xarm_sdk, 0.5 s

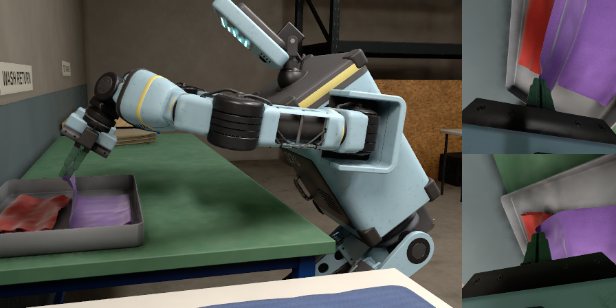R 730 -68 127, 54 1 -84, -84 -1 -54, 2. L 723 160 130, 54 0 -84, -84 -3 -54, 2. Base. Camera 590 1191 339, -22 -96 -17, -97 22 1
right.set_servo_cartesian([729.6, -67.8, 127.4, -147.1, 0.4, -89.3])
right.set_gripper_position(18)
left.set_servo_cartesian([722.6, 160.0, 129.7, -147.5, -0.7, -88.6])
left.set_gripper_position(15)
base.move(0.0, 0.0, 0.0)

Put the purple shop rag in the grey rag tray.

right.set_servo_cartesian([692.8, -67.3, 114.6, -146.3, 0.3, -88.8])
right.set_gripper_position(11)
left.set_servo_cartesian([687.0, 159.6, 117.9, -146.3, -0.5, -88.6])
base.move(0.0, -0.1, 0.0)
